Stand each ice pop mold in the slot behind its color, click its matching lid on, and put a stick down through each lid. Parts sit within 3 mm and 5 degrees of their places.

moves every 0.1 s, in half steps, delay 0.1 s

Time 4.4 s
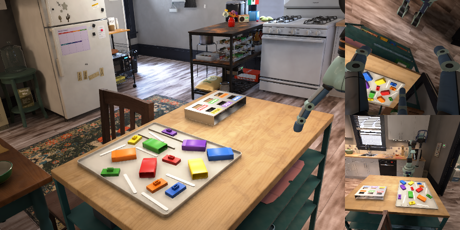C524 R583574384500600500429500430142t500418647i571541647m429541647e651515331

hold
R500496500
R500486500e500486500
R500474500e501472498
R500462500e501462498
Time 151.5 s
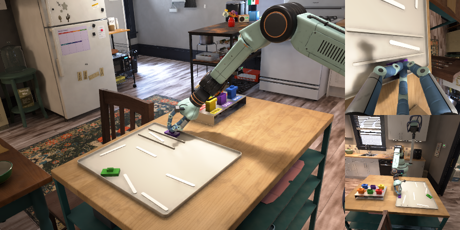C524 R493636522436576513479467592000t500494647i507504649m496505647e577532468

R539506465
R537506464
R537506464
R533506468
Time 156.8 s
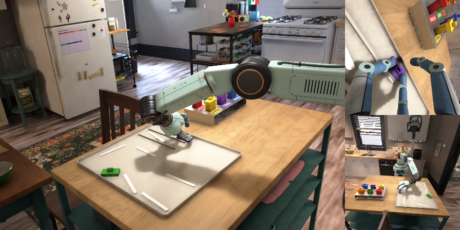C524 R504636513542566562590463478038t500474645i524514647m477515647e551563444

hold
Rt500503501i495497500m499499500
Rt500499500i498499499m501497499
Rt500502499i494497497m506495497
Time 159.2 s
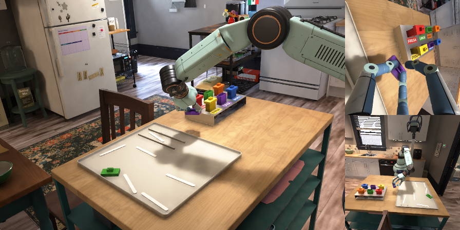C524 R515614529525568569591459508019t500481646i513507645m484510646e563532449

R567454579494434503500t500504498i498499499m504497498
R566454581496432507500t500505498i497498499m505496498
R566454581499432509500i497498498m506495497
R565456578502436508500t500505498i497498498
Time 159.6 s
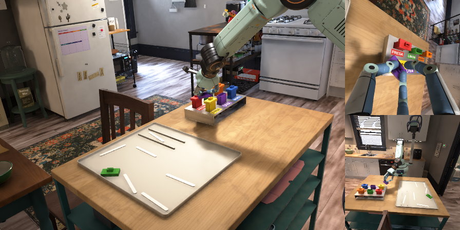C524 R529604547488571570576462552017t500482645i511506644m485511646e584509454

R552468561503452506500i498499499
R535484544504468505500t500504499i500500501m504495498
R527490537502476504500t500502500i503502502m501496499
R527490537504478505500
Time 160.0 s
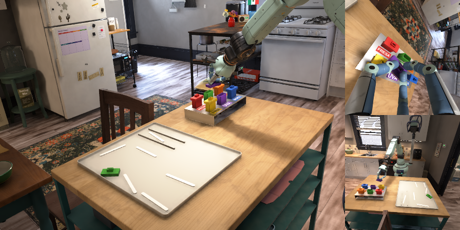C524 R539598559463568563557463573015t500482645i510505643m485511646e599503460

R531496542505476503500
R540522554505468503500
R545550561504462505500
R535560546501470503500
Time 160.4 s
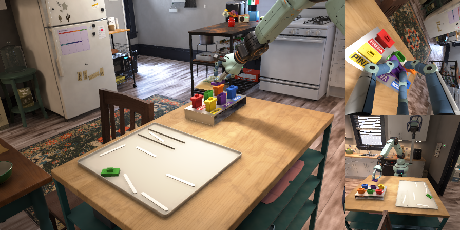C524 R546600569448565555541462583018t500481646i512507645m484510646e605507468

R517554522499484502500
R506536506499492502500
R502518504500496500500
hold
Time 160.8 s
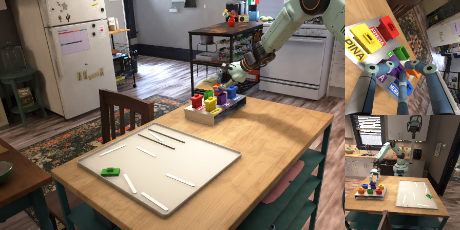C524 R549610573441565549531463587018t500481646i512507645m484510646e608516478

R500502500
hold
hold
hold
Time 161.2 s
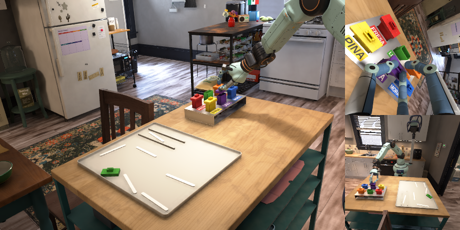C524 R549610573441565548531462588018t500481646i512507645m484510646e608517478

R500502500
R500510500
R500518500499500502500
R500518500
R500512500
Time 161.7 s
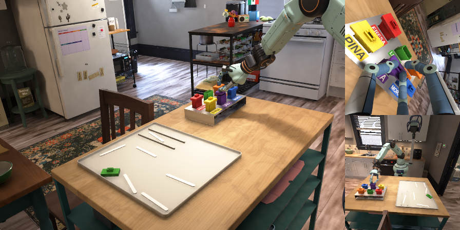C524 R549612573441565548531463588018t500481646i512507645m484510646e608518479

R500510500
R500512500
R500516500
R500518500
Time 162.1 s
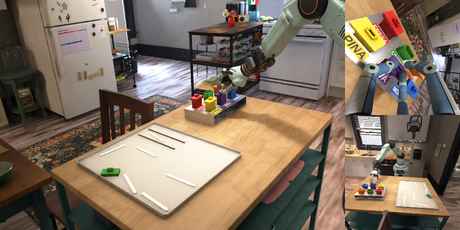C524 R549615573441565548531463588018t500481646i512507645m484510646e608519480

R501522498
R500528500
R499532502
R501534503i499500500m503493499
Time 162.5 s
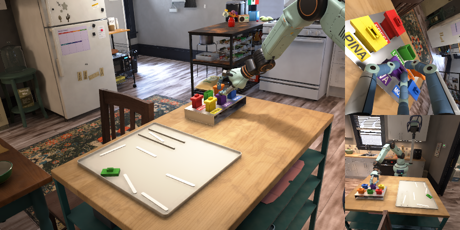C524 R549616573440564548531463587016t500485644i512507645m485514646e607520481

R502534504t500499501i498499499m504491498
R502532504t500499501i496498498m505489497
R502520504t500499501m505489497
R501508505t500499501i499499499m505493498
